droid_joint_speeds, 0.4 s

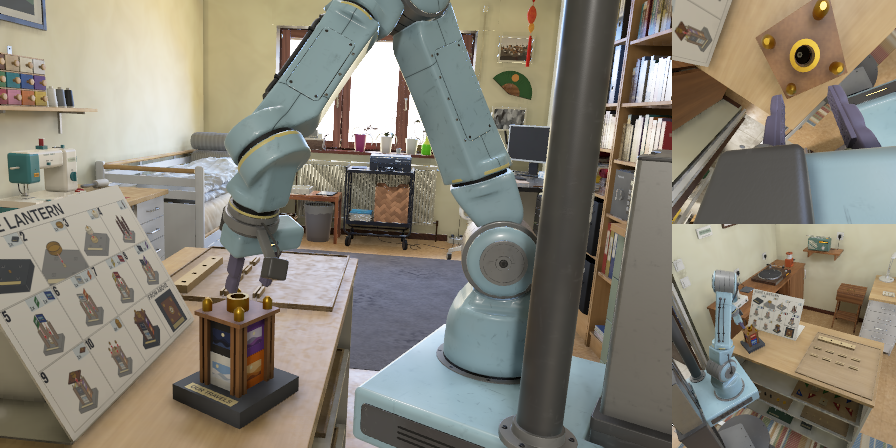R joints -21 20 46 126 -65 56 101, 315 310 190, 34 -8 -94, -24 -97 0, 43. Torso joints 564. Base. Camera -179 821 413, 54 -82 -19, -83 -56 4

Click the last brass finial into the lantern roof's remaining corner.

[0.37, -0.61, 0.21, 0.06, 0.68, 0.07, -0.74, 0.00, 0.000, 0.000, 0.000, 0.000]
